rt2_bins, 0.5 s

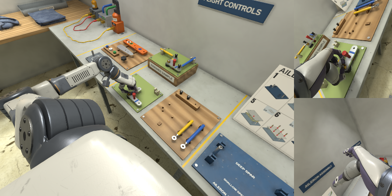R 478 -427 529, 94 20 -26, 29 -89 36, 96, tips 15 -12 123, 21 106 124, 4 106 125, -13 107 122, -28 104 102. L 364 509 29, 0 0 -100, -82 57 -1, 3, tips 11 -33 107, 24 -58 109, 6 -45 70, -10 -42 62, -21 -41 56. Base. Head 49 50. Camera 100 58 605, 42 49 -77, 76 -65 0

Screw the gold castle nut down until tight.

0 128 128 128 128 128 128 0 128 128 128 128 128 128 128 128 128 128 128 128 128 128 128 128 128 128 128 128 128 242 124 137 131 133 119 130 128 128 128 128 128 128 128 128 128 128 128 128 128 128
